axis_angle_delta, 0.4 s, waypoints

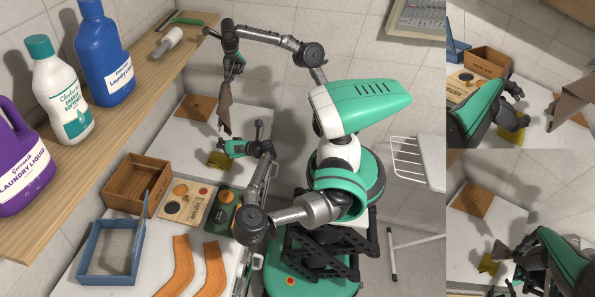R 526 -175 389, 9 34 -94, -25 -90 -35, 0, tips 15 37 126, 24 49 125, 6 48 126, -10 43 56, -22 42 51. L 483 -33 186, 44 -75 -49, -86 -51 0, 40, tips 15 -20 124, 24 -74 125, 6 -74 125, -10 -40 66, -22 -39 59. Base. Camera 243 861 1043, 20 -69 -70, -96 -28 0

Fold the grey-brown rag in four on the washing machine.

right position: 0.0 0.0 0.0; thumb: 0.1 1.7 -0.6; index: -0.2 -0.6 -0.2; middle: -0.1 -0.8 -0.4; ring: 0.0 0.0 0.0; little: 0.0 0.0 0.0
left position: 0.0 0.0 0.0; gripper: 3.9; thumb: 0.0 0.0 0.0; middle: 0.0 0.0 -0.1; ring: 0.0 0.0 0.0; little: 0.0 0.0 0.0
base: 0.0 0.0 0.0
